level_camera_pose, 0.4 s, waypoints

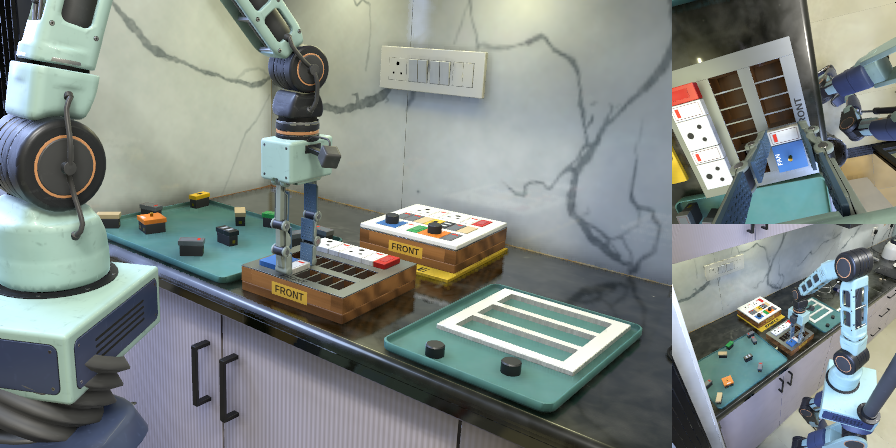R -50 355 1040, 1 100 0, -62 0 -79, 43. Base. Camera 421, 1 28 96, 100 -3 0
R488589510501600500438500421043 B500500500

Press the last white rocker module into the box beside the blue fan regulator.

R488589510500600499438499421056
